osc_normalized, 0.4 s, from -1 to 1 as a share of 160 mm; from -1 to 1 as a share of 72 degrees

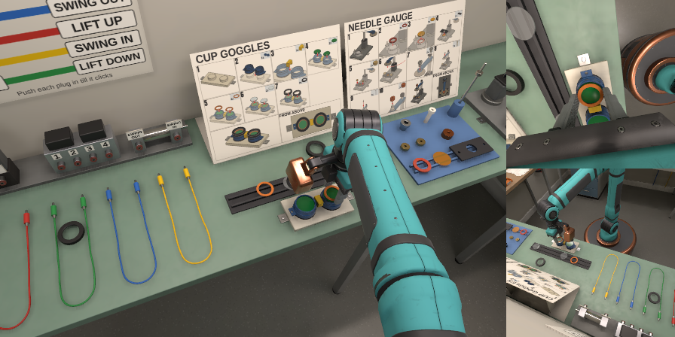R 562 -182 60, 0 0 -100, -100 -6 0, 45. Camera 152 186 821, 56 -21 -80, -30 -95 3

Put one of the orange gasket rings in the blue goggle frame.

[0.002, -0.001, -0.010, 0.000, 0.000, 0.000, 0.29]
